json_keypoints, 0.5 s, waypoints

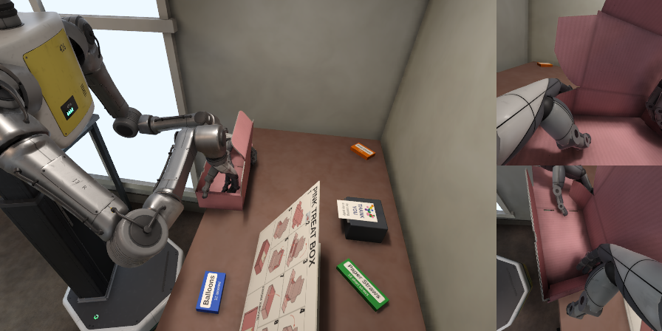R 487 -75 849, -40 -27 -88, 74 46 -48, 71, tips 12 7 134, 25 94 136, 6 94 135, -11 95 131. L 585 120 806, 8 -78 -62, -98 5 -18, 70, tips 13 -14 134, 24 -102 135, 7 -99 135, -12 -95 131. Base. Camera 553 -761 1551, 5 76 -65, 100 -8 -1
{"right": {"points": [535.2, -42.1, 954.2, 453.6, -96.0, 871.1, 521.1, -54.0, 827.2], "thumb": [11.5, 7.4, 134.0], "index": [24.7, 94.4, 135.7], "middle": [6.3, 94.4, 135.3], "ring": [-11.4, 94.6, 131.4]}, "left": {"points": [576.3, 213.5, 881.1, 541.3, 122.1, 798.3, 629.5, 117.9, 814.4], "thumb": [12.6, -14.2, 133.8], "index": [24.3, -101.7, 135.1], "middle": [6.7, -98.7, 135.1], "ring": [-11.7, -95.2, 131.2]}, "base": [0.0, 0.0, 0.000]}

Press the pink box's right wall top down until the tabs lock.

{"right": {"points": [514.8, -55.6, 952.5, 462.0, -119.2, 855.8, 514.2, -60.7, 825.4], "thumb": [12.5, 11.4, 134.0], "index": [24.7, 90.4, 135.7], "middle": [6.3, 89.4, 135.3], "ring": [-10.9, 95.0, 131.3]}, "left": {"points": [573.7, 212.7, 869.8, 535.8, 122.8, 784.0, 633.5, 117.5, 804.6], "thumb": [10.8, -3.6, 134.0], "index": [24.7, -100.0, 135.5], "middle": [6.6, -98.1, 135.2], "ring": [-11.8, -95.0, 131.2]}, "base": [-0.2, 0.0, 0.000]}
